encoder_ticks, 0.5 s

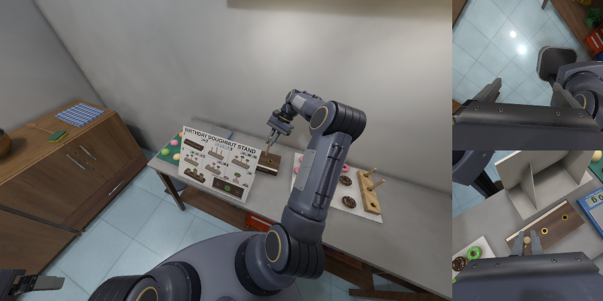R joints 20 39 -6 62 6 93 42, 491 -365 993, -20 46 -86, 92 40 0, 12. L joints -13 -43 -27 121 -38 94 -12, 141 401 1086, 0 0 -100, 0 -100 0, 110. Torso joints 520. Base. Camera 46 -21 1531, 63 -17 -75, -26 -96 0
2281,2496,1977,2756,2115,3102,2530,12,1900,1562,1743,3424,1617,3121,1909,110,520,0,0,2048

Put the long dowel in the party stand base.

2226,2543,1978,2729,2159,3038,2663,0,1900,1562,1743,3424,1617,3121,1909,110,520,0,0,2048
